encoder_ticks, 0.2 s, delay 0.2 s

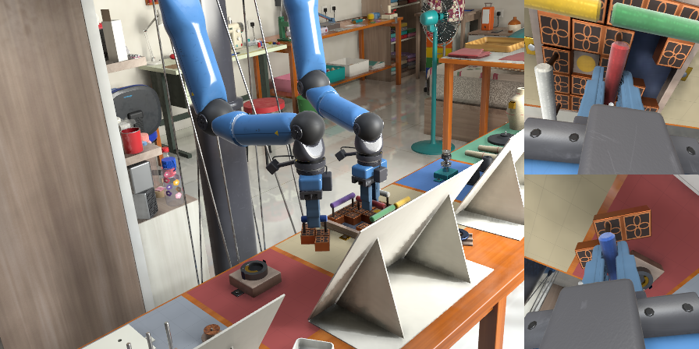R joints -3 10 91 0 -100 -39, 497 -198 926, 0 0 -100, 66 -75 0, 15. L joints -20 4 83 0 -87 20, 432 88 841, 0 0 -100, 1 -100 0, 19. Torso joints 817. Base. Camera 1310 -998 1501, -72 59 -37, 66 75 -10
2019,2158,3078,2047,910,1607,15,1823,2090,2991,2049,1061,2277,19,817,0,0,2048

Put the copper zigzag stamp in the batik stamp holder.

1881,2142,3115,2047,886,1544,0,1823,2085,3030,2049,1026,2277,19,817,0,0,2048
